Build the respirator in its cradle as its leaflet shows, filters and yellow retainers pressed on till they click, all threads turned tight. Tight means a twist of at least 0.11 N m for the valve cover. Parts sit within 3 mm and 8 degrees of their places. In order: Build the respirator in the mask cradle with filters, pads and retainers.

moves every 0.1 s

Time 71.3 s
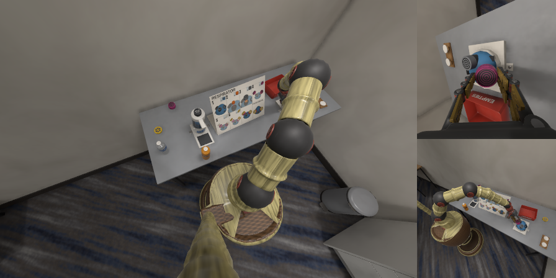C565 R651709424554582521423557471056e583580342

R504506502
R502504501
R501501500
R499499499
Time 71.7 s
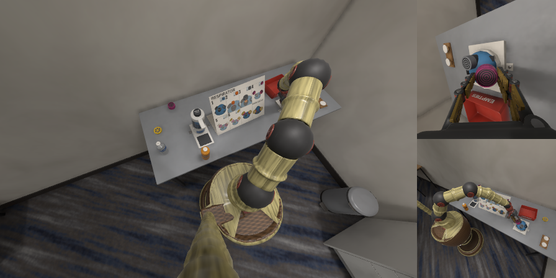C565 R650709423554582520423557471056e582580341

R499497499
R498496499
hold
hold
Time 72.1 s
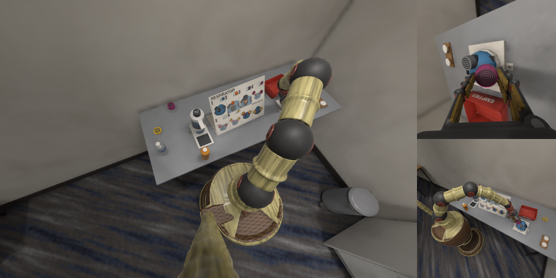C566 R649709422553582520423557471056e581579339

hold
R500499499501500500524
R501500499
R501500499
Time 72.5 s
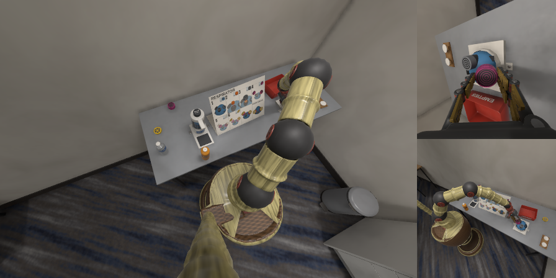C565 R649709423553582521423557471056e581579339

hold
hold
hold
R496493497
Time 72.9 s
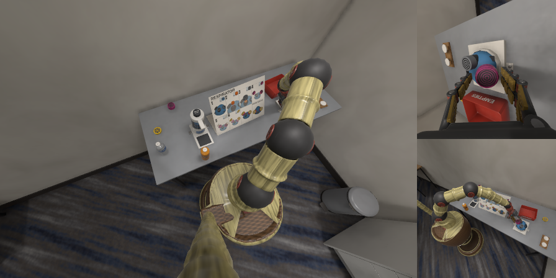C566 R649710422553582521423557471080e581579339

R492488496
R485481495
R478475493499499500500
R467467492498499501500
